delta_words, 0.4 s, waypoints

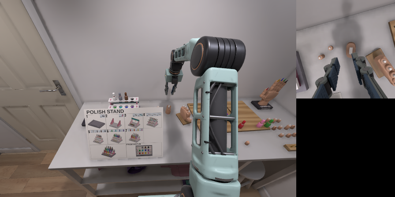R 152 505 668, -1 98 20, 100 0 5, 31. Base. Head -2 40. Camera 713, 0 65 76, 100 0 0

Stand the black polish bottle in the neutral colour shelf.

R right 144 down 19 near 4 tipaway 0 B500500500
